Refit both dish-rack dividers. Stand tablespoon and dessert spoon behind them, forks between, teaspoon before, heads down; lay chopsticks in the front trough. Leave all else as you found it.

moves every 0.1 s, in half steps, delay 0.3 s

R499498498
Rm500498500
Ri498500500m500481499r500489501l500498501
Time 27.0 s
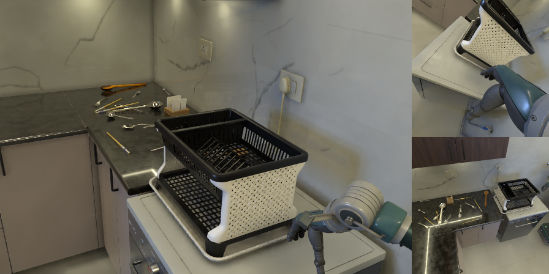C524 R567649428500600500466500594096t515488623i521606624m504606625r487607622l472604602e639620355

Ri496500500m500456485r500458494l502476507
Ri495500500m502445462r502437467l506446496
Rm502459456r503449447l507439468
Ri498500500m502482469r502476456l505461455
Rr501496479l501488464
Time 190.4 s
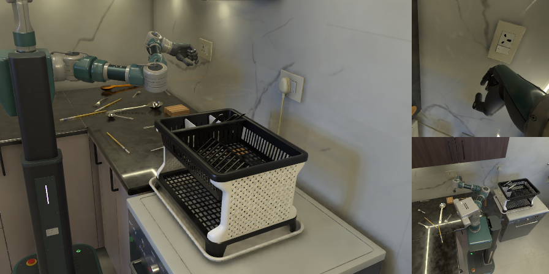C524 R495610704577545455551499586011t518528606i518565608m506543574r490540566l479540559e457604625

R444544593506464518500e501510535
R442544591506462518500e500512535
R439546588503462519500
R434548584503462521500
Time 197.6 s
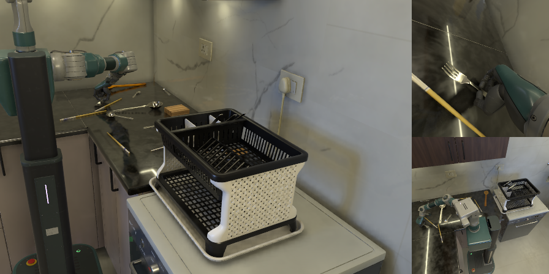C524 R360690788501600509402499518000t517534606i519555608m506543574r490540566l479540559e411612712

Rm500500497l501501498
Rm500500497r500500497l500501498
R499498496m500500497l500500498
R499486496
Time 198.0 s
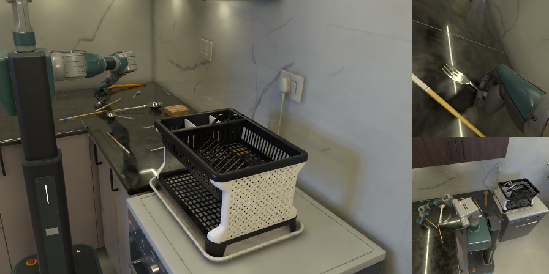C524 R360690789501600509402499518000t518535606i519554607m506543570r490540562l479540556e411612712

R499468496i500496498m500501498r500501498l500501498
R499442498
R499422498
R499410498t501505498m500500499r500502499e511460499
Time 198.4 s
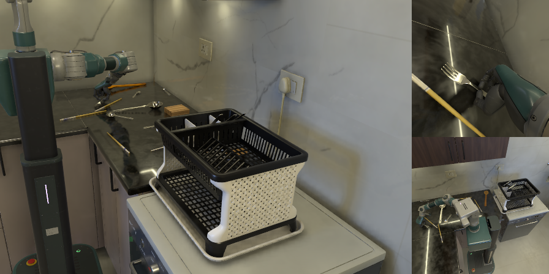C524 R360689788501600508402500518000t518535606i520554608m506543566r490540559l479540553e412612712

R499410496
R497424495
R499442496
R499466498
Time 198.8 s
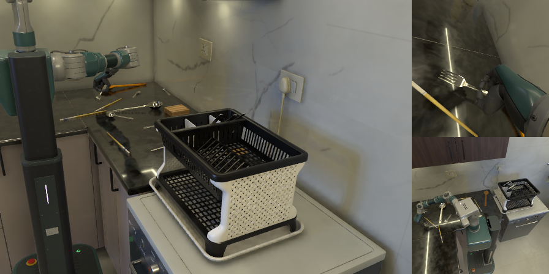C524 R361674789501600509402500518000t517535607i519553607m506544565r490542557l478542552e415605710

hold
hold
hold
hold
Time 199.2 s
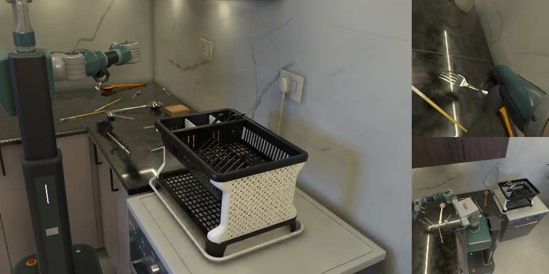C524 R360662788501600509402500518000t517535607i519553607m506544564r490543557l478542552e417600709

hold
R497498495
hold
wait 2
B499502497
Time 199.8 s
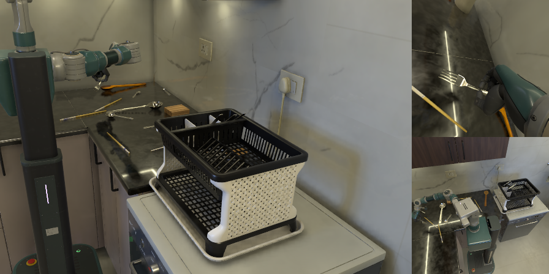C524 R360662788501600509402500518000t517535607i519553607m506544564r490543557l478542552e417600709

B497506489
B494514476
B491521463
R498496493 B488528452
Rt501505497i500498500 B485534443
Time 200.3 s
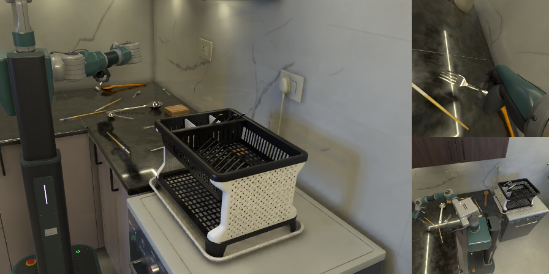C524 R363662787501600508402500520000t517535607i519553607m506544564r490543557l478542552e418600708

B484539435
B483542429
B483545425
B482546423
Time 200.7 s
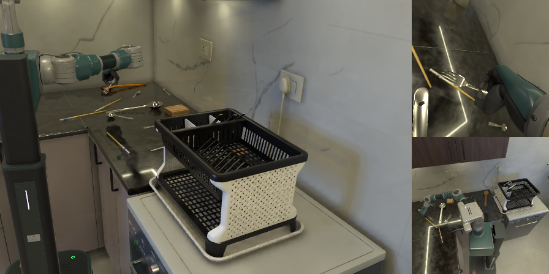C524 R380662771503600508406500535000t517535607i519553607m506544564r490543557l478542552e423600687

B482546422
B483544425
B484542429
B485538436
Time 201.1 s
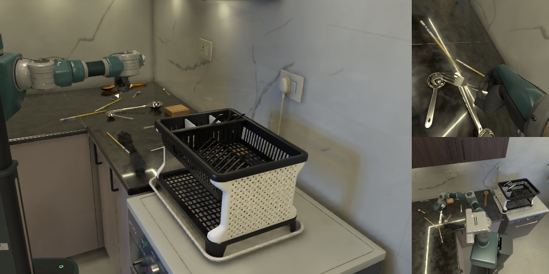C524 R401662744504600507416500555000t517535607i519553608m506544564r490543557l478542552e424600654

B487533443
B489527453
B491520464
B494513476
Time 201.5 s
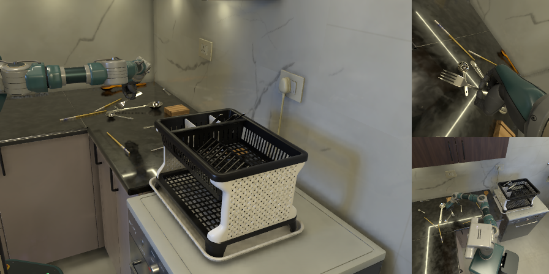C524 R415662716506600506429500571000t517535607i519553608m506544564r490543557l478542552e418600622

B497507488
hold
hold
hold
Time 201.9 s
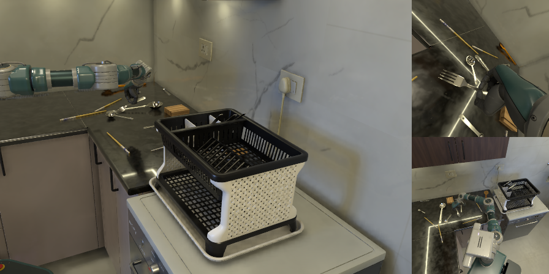C524 R420662701506600506437499578000t517535607i519553608m506544564r490543557l478542552e412600605

hold
hold
hold
hold
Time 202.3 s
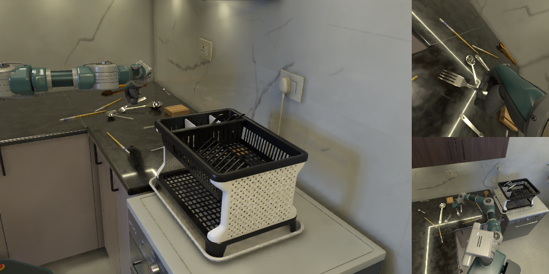C524 R420662702506600506437500577000t517535607i519553608m506544564r490543557l478542552e412600605

R508486477503506497500
R518470451506514491500
R534452422510522486500t501506496i500498500
R542444407510528484500
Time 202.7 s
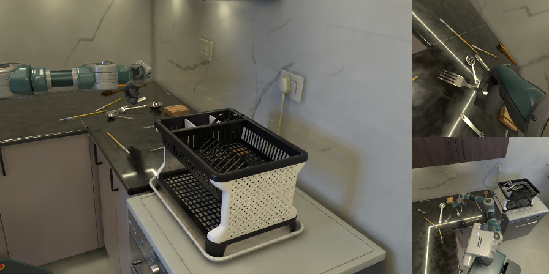C524 R420662701507600506437500578000t517535607i519553608m506544564r490543557l478542552e412600604

R545440400511530482500
R547440402509530482500
R547440402507532479500
R546442404505532479500
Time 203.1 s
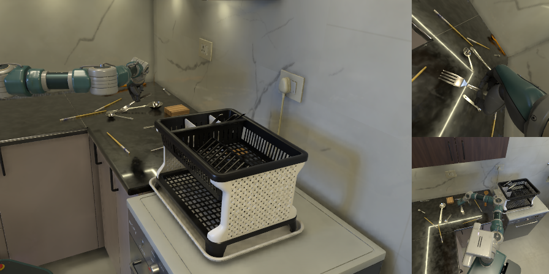C524 R429652685519598511452500588000t518535607i519553608m506544564r490543557l478542552e416597583

R549442403505532479500
R551440403503530478500
R549440403501530478500e474528432
R548440405501532478500e475528442
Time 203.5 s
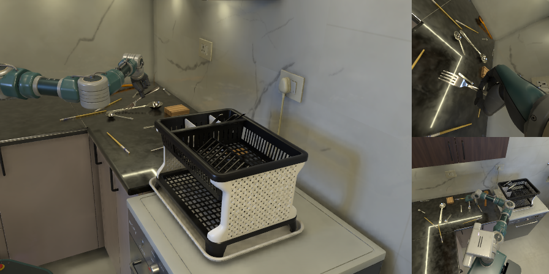C524 R441639664536593510473500596000t518535607i519553609m506544564r490543557l478542552e414600559

R548442405499532477500e477526453
R550442405498532477500
R550442405498532477500
R550442405495532478500
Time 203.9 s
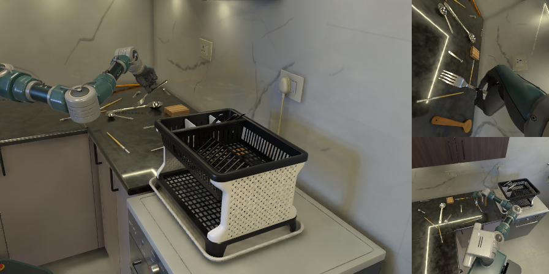C524 R453626643552585502497499600000t518535607i519553609m506544564r490543557l478542552e409606544

R550442407493532478500
R552442408493532478500
R552442408491532479500e493506488
R552442408491532479500e497504495
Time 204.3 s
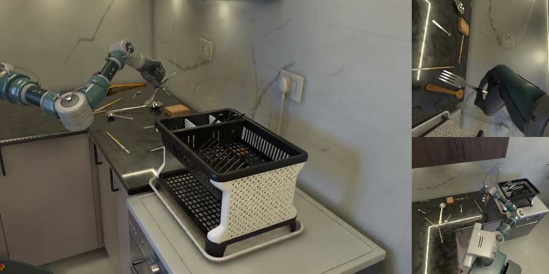C524 R465613622564576487520500598000t518535607i519553609m506544564r490543557l478542552e404609536

R553442410489532479500e499502498
R554442408489532479500e500496500
R554442408486532480500e503492505
R554442408486532482500e505488505
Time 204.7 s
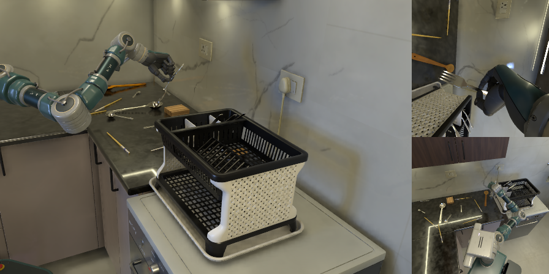C524 R477601601570564467543500590000t518535607i519553609m506544564r490543557l478542552e403610533

R553444410484530482500e508490510
R556446409482530481500
R559456405482532483500
R559478403482534483500
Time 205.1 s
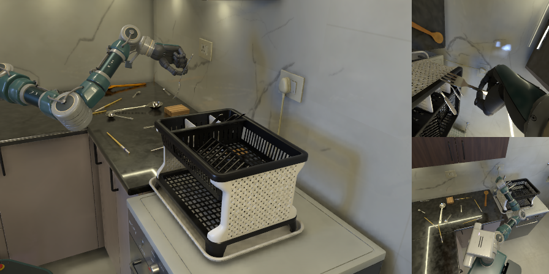C524 R490588581567550446563500578000t518535607i519553609m506544564r490543557l478542552e403609534

R555518413481532485500
R548556423483526487500
R537564441486518490500
R522552460491512494500
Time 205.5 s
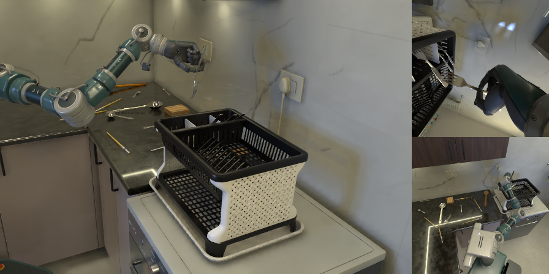C524 R503581559557535425580500560000t518535607i519553609m506544564r490543557l478542552e405606536

R508528483495506497500
R499508498498502500500
R498500501e504504507
Re504504507
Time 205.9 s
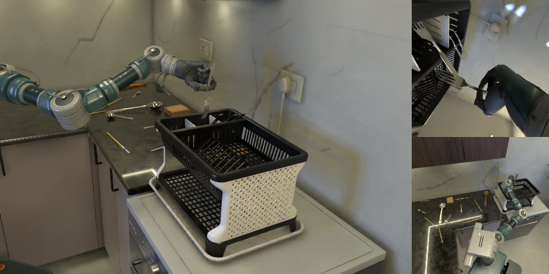C524 R510592547548525416587500549000t518535607i519553609m506544564r490543557l478542552e402606532

hold
hold
hold
hold
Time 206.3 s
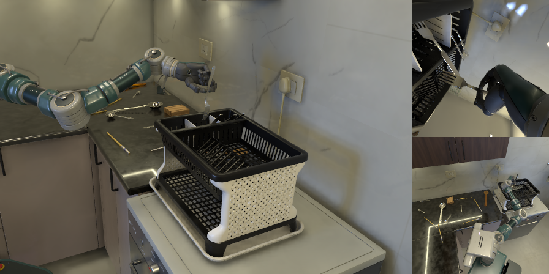C524 R510593547548524415587501549000t518535607i519553609m506544564r490543557l478542552e402607532

hold
R497498503
R497498505
R497498503
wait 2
R498498501516502500500
R499500504531506501500
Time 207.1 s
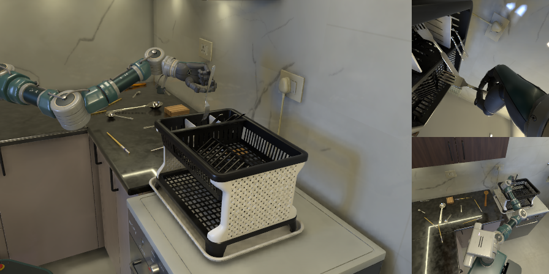C524 R510593548548524415587501549000t518535607i519553609m506544564r490543557l478542552e402607533

R499512506536506503500
R499532506536506505500
R498552501524504504500
R496564501e489518487
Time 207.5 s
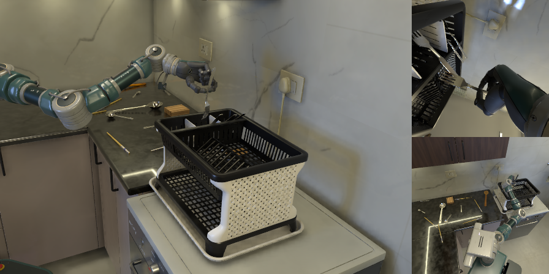C524 R510594549545537419588495547000t518535607i519553609m506544564r490543557l478542552e403607534

R491568502t501505497i501497498
R490566508
R490562508
R490554506
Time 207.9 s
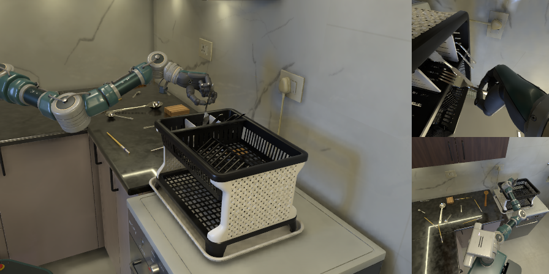C524 R510606549542549424589490544000t518535607i519553609m506544564r490543557l478542552e402609533

R491542504
R493530504t501504498i500498499
R495516503t500501499i500499500
R496502501t500499500i500501500
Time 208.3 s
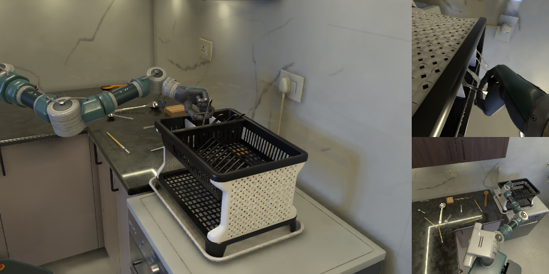C524 R508619550543548423589490544000t518535607i519553608m506544564r490543557l478542552e400611529

Rt500498500
R498494501t500498500i500502500
Rt500497500i500503500
Rt500494501i499508500m500500502r500499501l500499501
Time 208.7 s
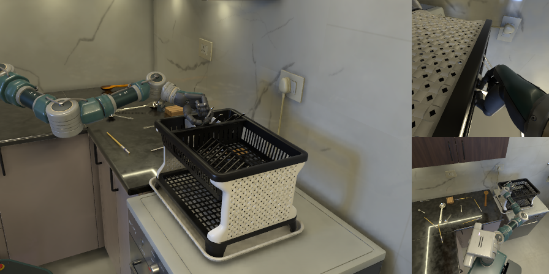C524 R508622550543548424589490544000t518534607i519554608m506544564r490543557l478542552e399612528

Rt500495500i499509500m500499505r500498503l501498503
Rt500499500m500500506r500499503l500499502
R496496501t500501499i499503500m500500506r500497504l501498503
R491478512m500500505r500499506l500499505
